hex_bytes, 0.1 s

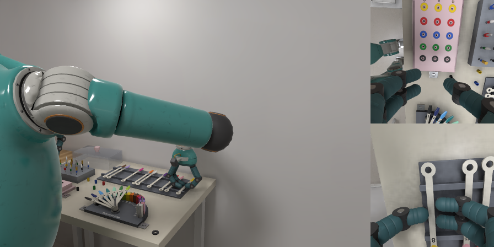R 2 460 950, 0 100 -2, -90 1 43, 8, tips 0 -13 129, 12 12 131, -12 12 131. L -439 331 915, -1 100 1, 42 0 91, 29, tips 0 24 146, 12 -22 147, -12 -22 147. Base. Camera 474, 0 23 97, 100 -1 0

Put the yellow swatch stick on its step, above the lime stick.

800800800800800800FFF80081B7FF8007E17FF8007DE7FF800800800800800800C51800800800800800800800800800800800800
